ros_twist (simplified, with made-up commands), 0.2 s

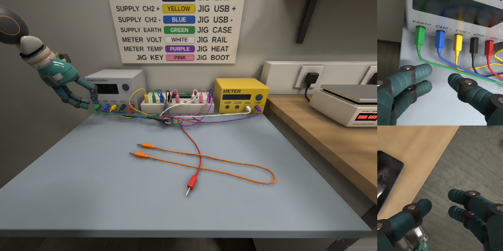R 451 -420 233, 14 -31 -94, -51 -84 20, 19, tips 0 -19 146, 12 18 147, -12 17 147. L 484 527 79, 47 -4 -88, 41 -87 26, 18, tips 0 18 145, 12 -18 146, -12 -17 147. Base. Head 24 31. Camera 190 37 267, 78 35 -52, 41 -91 0

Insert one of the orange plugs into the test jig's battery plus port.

right_twist: {linear: {x: 0.000, y: 0.000, z: 0.000}, angular: {x: 0.00, y: 0.00, z: 0.00}}
right_gripper: {position: 0.019}
right_thumb: {thumb_x: 0.000, thumb_y: 0.000, thumb_z: 0.000}
right_index: {index_x: 0.000, index_y: 0.000, index_z: 0.000}
right_middle: {middle_x: 0.000, middle_y: 0.000, middle_z: 0.000}
left_twist: {linear: {x: -0.030, y: -0.241, z: 0.001}, angular: {x: 0.12, y: 0.82, z: 0.74}}
left_gripper: {position: 0.019}
left_thumb: {thumb_x: 0.000, thumb_y: 0.000, thumb_z: 0.000}
left_index: {index_x: 0.000, index_y: 0.000, index_z: 0.000}
left_middle: {middle_x: 0.000, middle_y: 0.000, middle_z: 0.000}
cmd_vel: {linear: {x: 0.000, y: 0.000}, angular: {z: 0.00}}
head: {pan: 0.00, tilt: 0.00}
